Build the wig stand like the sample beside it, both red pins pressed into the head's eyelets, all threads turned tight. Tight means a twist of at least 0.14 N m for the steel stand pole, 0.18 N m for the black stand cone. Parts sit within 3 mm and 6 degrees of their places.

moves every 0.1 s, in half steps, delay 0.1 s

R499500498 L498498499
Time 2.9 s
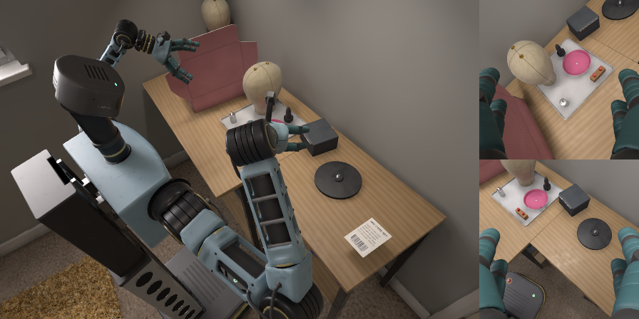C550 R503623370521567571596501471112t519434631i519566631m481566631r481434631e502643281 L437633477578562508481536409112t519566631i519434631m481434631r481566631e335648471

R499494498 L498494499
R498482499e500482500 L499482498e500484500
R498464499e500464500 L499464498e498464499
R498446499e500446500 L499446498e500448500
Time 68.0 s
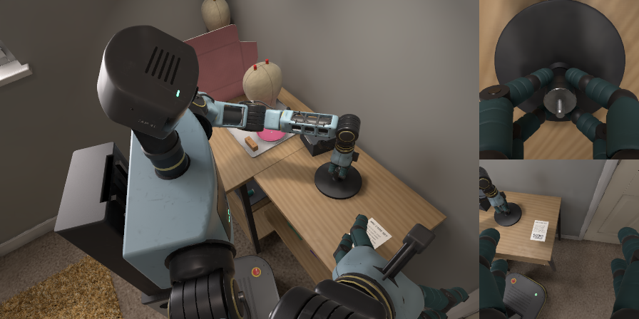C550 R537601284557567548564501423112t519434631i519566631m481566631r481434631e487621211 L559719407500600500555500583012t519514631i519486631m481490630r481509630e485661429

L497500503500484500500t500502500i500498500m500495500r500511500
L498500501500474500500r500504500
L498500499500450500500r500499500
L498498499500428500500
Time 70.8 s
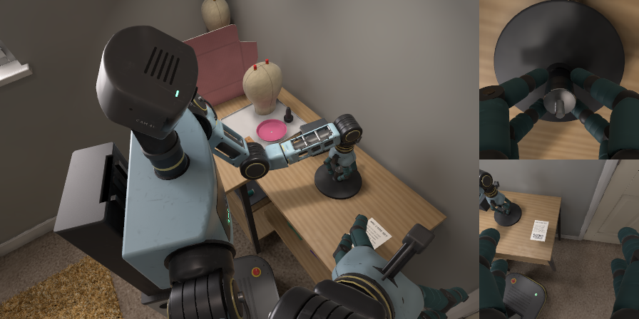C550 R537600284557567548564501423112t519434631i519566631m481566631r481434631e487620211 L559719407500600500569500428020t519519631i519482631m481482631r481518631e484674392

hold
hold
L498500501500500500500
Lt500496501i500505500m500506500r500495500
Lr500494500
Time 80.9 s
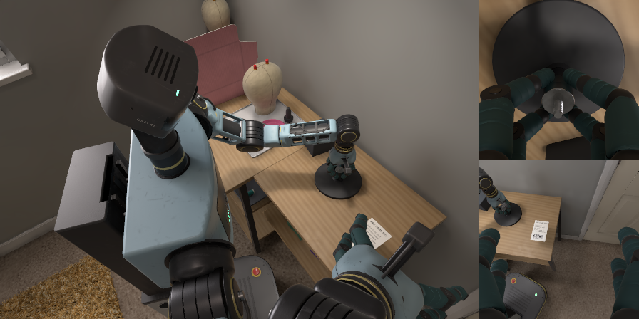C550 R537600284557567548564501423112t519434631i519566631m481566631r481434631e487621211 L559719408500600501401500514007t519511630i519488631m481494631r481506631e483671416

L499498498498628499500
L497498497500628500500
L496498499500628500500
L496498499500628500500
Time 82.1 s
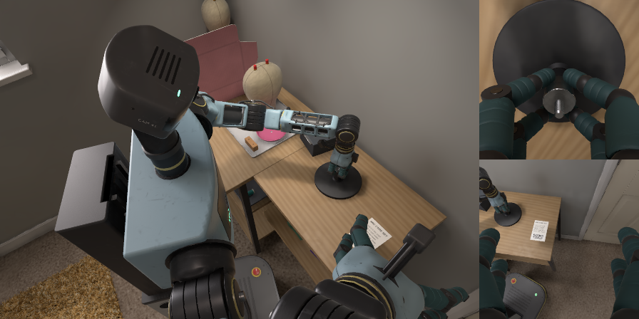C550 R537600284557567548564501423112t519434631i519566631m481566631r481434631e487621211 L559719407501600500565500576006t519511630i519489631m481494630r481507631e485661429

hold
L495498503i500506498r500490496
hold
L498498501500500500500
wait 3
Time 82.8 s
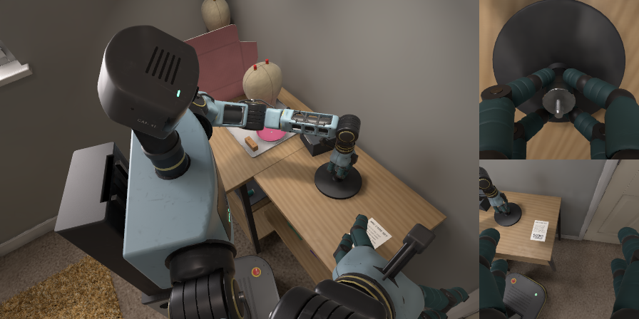C550 R537600284557567548564501423112t519434631i519566631m481566631r481434631e487621211 L559719407500600500571500571007t519511630i519488631m481494630r481506631e485660429

L496498501i500505498m500504498r500491496
L495498503500496500500t500499499i500502499m500502499r500496498
Lt500501500i500499500m500499500r500501500
L495498503502494501500t500503500i500497500m500497500r500503500
L495498503502494501500t500505500i500495500m500495500r500505500
L495500503500490500500t500507500i500493500m500489500r500512499
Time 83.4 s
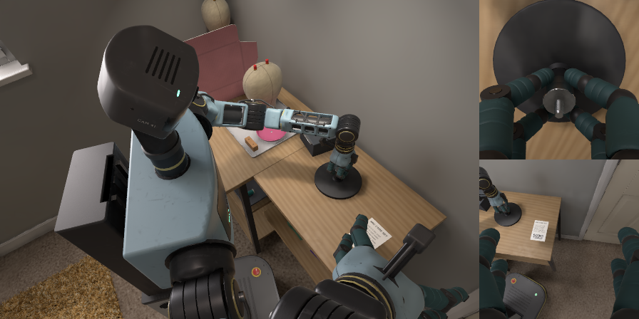C550 R537601284557567548564501423112t519434631i519566631m481566631r481434631e487621211 L559719407500600500570500572010t519513630i519487631m481493631r481508632e485660429

L497500503500482500500t500507500i500495500m500488500r500513499
L497500503500470500500t500502500i500498500m500491500r500512499
L498498501500448500500t500499501m500497501r500504500
L498498501500426500500r500499501
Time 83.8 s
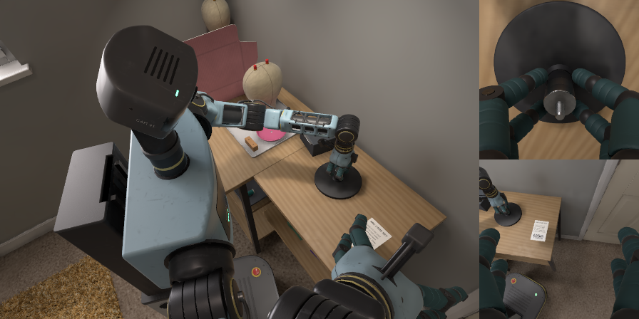C550 R537600284557567548564501423112t519434631i519566631m481566631r481434631e487621211 L559719408500600500563500578023t519520630i519481631m481482631r481520631e485661429

L498498499500410500500
L499500502500402500500m500501500r500497500
L498500499500400500500
L498500501500398500500
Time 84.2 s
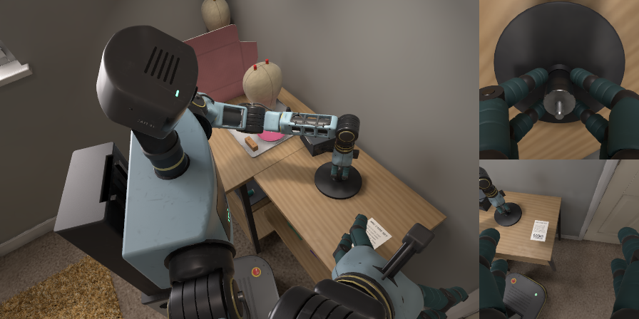C550 R537600284557567548564501423112t519434631i519566631m481566631r481434631e487621211 L559719407500600500520500598021t519518631i519481631m481481631r481519631e484663427

L498498501500398500500
L498500501500400500500
L498498501500408500500
L498500499500422500500
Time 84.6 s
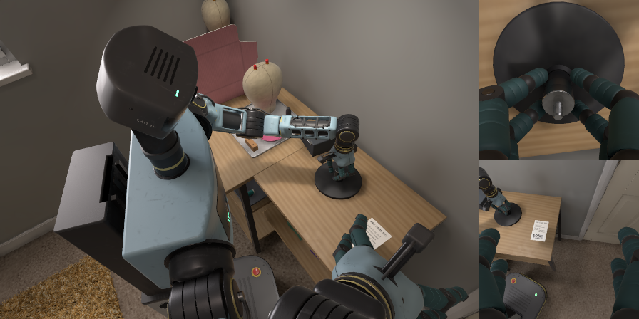C550 R537600284557567548564501423112t519434631i519566631m481566631r481434631e487621211 L559719408500600500461500592021t519518631i519481631m481482631r481518631e484666424

L498500499500450500500
hold
hold
L498498501501498498500
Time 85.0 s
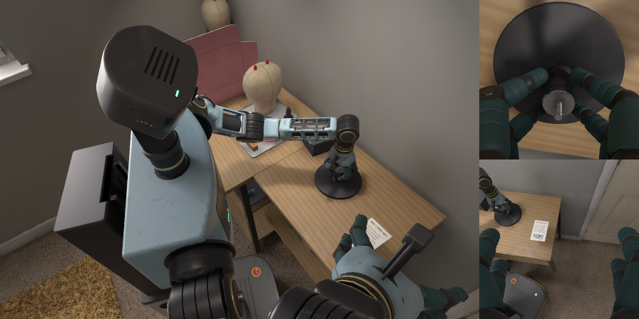C550 R537600284557567548564501423112t519434631i519566631m481566631r481434631e487621211 L559719407500600500432500573021t519518631i519481631m481482631r481518631e483667422

hold
hold
hold
Lt500494500i500505500m500506500r500495500
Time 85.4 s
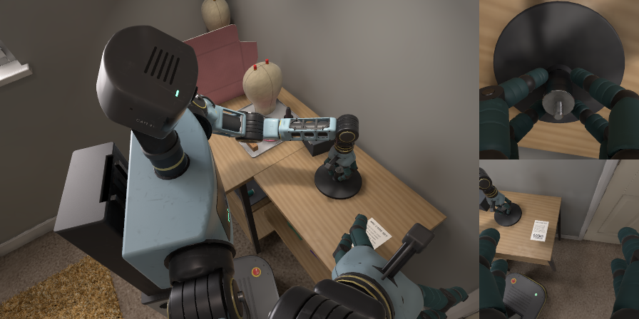C550 R537600284557567548564501423112t519434631i519566631m481566631r481434631e487621211 L559719407501600500431501572021t519518631i519481631m481482631r481518631e483667422

L498500501500502500500
Lt500494500i500505500
L498500501500504500500t500494500i500505500m500506500r500495500
L498498501500504500500t500494500i500505500m500501500r500495500
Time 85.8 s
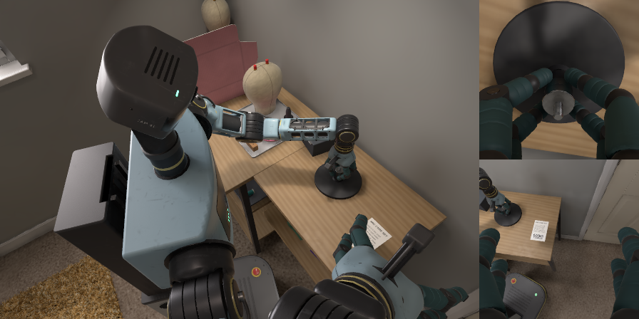C550 R537600284557567548564501423112t519434631i519566631m481566631r481434631e487621211 L559719407501600500431500573009t519512631i519486631m481486631r481514631e483667422

L498498501500508500500t500494499i500505500r500495500
L498498501500516500500t500498499i500501500m500503499r500499500
L498500499500530500500t500495497i500507497m500511496r500493497
L500500500500552500500t500492496i500513494m500516494r500487494
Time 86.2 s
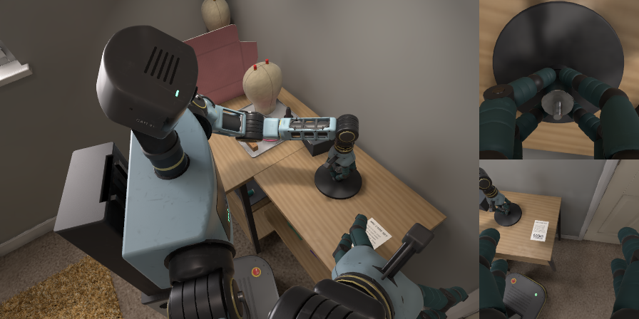C550 R537600284557567548564501423112t519434631i519566631m481566631r481434631e487621211 L558719408500600500436500577002t519508631i519489632m481487632r481512632e483667422

L498498499500574500500t500492496i500513493m500516493r500486493
L498498501500594500500t499492496i500513494m500515493r500486493
L498498501500604500500
L498496501500610500500t499492496i500514493m500515492r500486493
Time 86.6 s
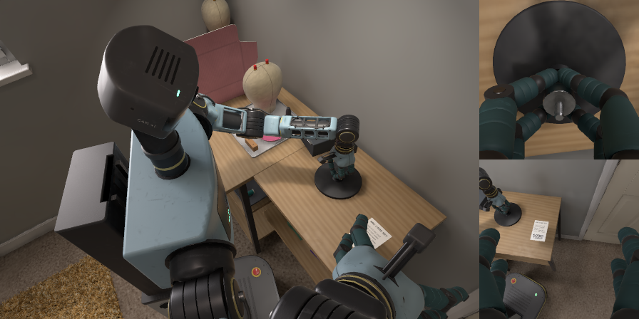C550 R537600284557567548564501423112t519434631i519566631m481566631r481434631e487621211 L559720407500600500475500597000t520505630i519492630m481492630r481509630e484665424

L498496501500608500500t499490495i500515492m500517491r500484492
L498496501500602500500i500517491m500518490r500483491
L498496501500592500500m500517491
L498496501500578500500
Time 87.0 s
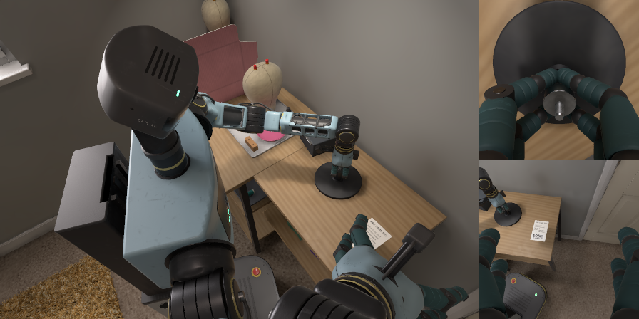C550 R537600284557567548564501423112t519434631i519566631m481566631r481434631e487621211 L559720407500600500537500593000t520504629i519492630m481492630r481509630e485662428

L498496501500566500500
L498496501500558500500
L498496501500552500500
L498496501500546500500
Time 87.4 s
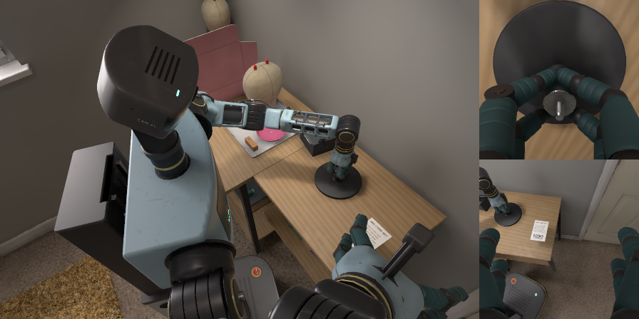C550 R537600284557567548564501423112t519434631i519566631m481566631r481434631e487621211 L559720407500600500570500571000t520504629i519492630m481492630r481509630e485660429

L498496501501542498500
L498496501501540498500
L498496501500538500500
L498496501500532500500
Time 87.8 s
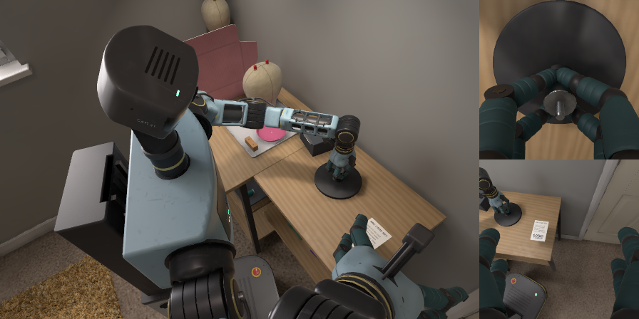C550 R537600284557567548564501423112t519434631i519566631m481566631r481434631e487621211 L559720407500600500586500552000t520504629i519492630m481494630r481508630e485659430

L497496503500526500500
hold
L497496503500508500500
hold
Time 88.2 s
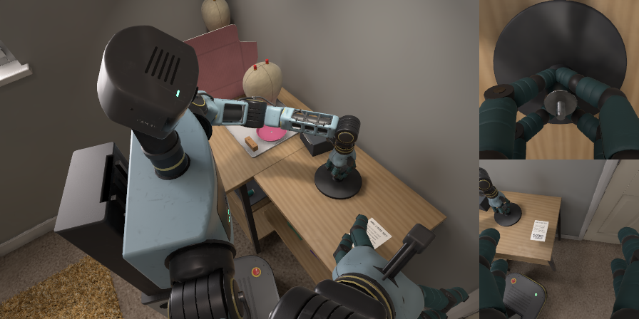C550 R537600284557567548564501423112t519434631i519566631m481566631r481434631e487621211 L559720407500600500592500539000t520503629i519492630m481495629r481508630e486658431

hold
hold
L499496502498524499500t498490495i500519490m500516491r500481490
L499496502498544499500
L499496502500544500500m500517491
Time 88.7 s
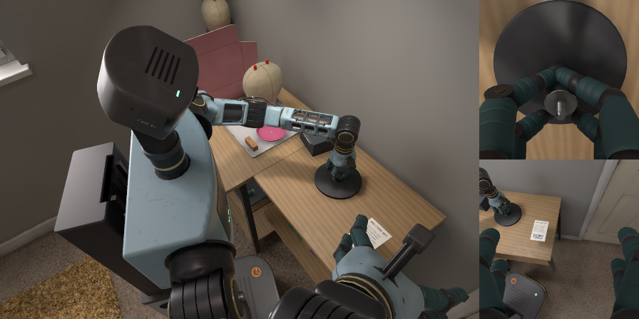C550 R537600284557567548564501423112t519434631i519566631m481566631r481434631e487621211 L559720407500600500593500536000t520503629i519492630m481495629r481508630e486658431

Lt498490495
hold
hold
Li500521489m500516490r500480490
